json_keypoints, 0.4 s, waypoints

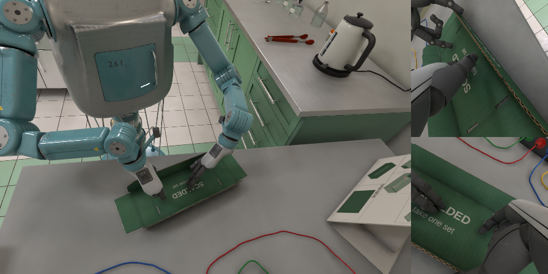R 476 -65 31, -26 33 -91, 95 -6 -30, 49, tips 20 3 124, 15 90 126, 6 44 74. L 520 129 8, 18 18 -97, -5 98 17, 29, tips 56 -104 75, 26 -143 97, 10 -152 103. Base. Camera 824 -228 695, -50 46 -74, 55 82 14
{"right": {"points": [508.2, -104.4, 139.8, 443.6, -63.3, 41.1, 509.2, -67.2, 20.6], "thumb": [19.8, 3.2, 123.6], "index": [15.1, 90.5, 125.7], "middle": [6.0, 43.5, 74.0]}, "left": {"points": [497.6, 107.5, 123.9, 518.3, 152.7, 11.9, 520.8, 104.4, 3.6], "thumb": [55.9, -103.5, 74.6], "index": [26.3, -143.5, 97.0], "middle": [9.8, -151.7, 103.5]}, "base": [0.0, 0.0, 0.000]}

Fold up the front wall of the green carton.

{"right": {"points": [510.1, -105.2, 130.6, 445.7, -64.5, 31.9, 509.6, -68.2, 11.6], "thumb": [16.7, 5.2, 124.6], "index": [15.3, 91.4, 125.2], "middle": [6.0, 43.6, 74.8]}, "left": {"points": [495.4, 103.7, 106.8, 514.3, 151.4, -3.0, 515.3, 118.8, -11.8], "thumb": [55.5, -103.5, 75.2], "index": [27.2, -143.5, 96.7], "middle": [13.7, -131.7, 119.4]}}
